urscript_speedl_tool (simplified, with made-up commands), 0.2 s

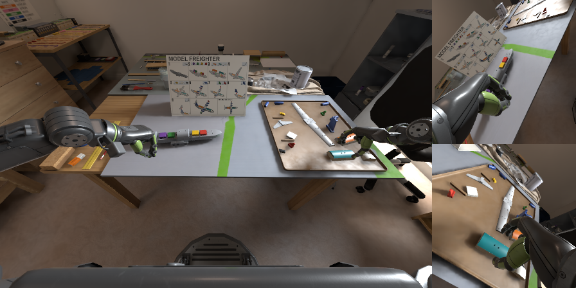R 546 463 376, 0 100 -1, -7 1 100, 61, tips 15 9 124, 24 85 125, 6 84 125, -10 40 66, -21 39 59. L -222 392 296, 1 100 0, -54 1 -84, 0, tips 15 -41 124, 24 -49 125, 6 -50 125, -10 -41 61, -21 -40 55. Base. Head 0 49. Camera 534, 0 76 65, 100 0 0

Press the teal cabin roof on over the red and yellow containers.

right: speedl(in_tool([0.006, 0.001, 0.085, 0.00, 0.00, 0.00]), a=5)
right: rq_move(94)
right: set_thumb([0.000, 0.000, 0.000])
right: set_index([0.000, 0.000, 0.000])
right: set_middle([0.000, 0.000, 0.000])
right: set_ring([0.000, 0.000, 0.000])
right: set_little([0.000, 0.000, 0.000])
left: speedl(in_tool([0.000, 0.000, 0.000, 0.00, 0.00, 0.00]), a=5)
left: rq_move(255)
left: set_thumb([0.000, 0.000, 0.000])
left: set_index([0.000, 0.000, 0.000])
left: set_middle([0.000, 0.000, 0.000])
left: set_ring([0.000, 0.000, 0.000])
left: set_little([0.000, 0.000, 0.000])
set_base([0.000, 0.000, 0.00])
set_head([0.00, 0.00])
